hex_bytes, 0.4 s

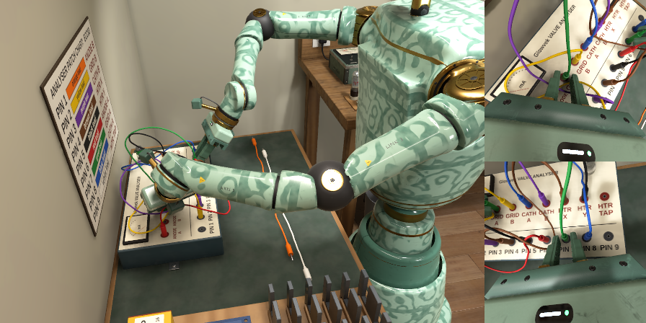R -155 613 921, -60 78 -17, -28 -1 96, 20. L -218 613 733, -31 79 53, 86 -1 52, 20. Base. Camera 699, -3 56 82, 100 6 0

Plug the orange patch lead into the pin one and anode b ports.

8018007C2800800800C517FF8047BF800800800C51800800800
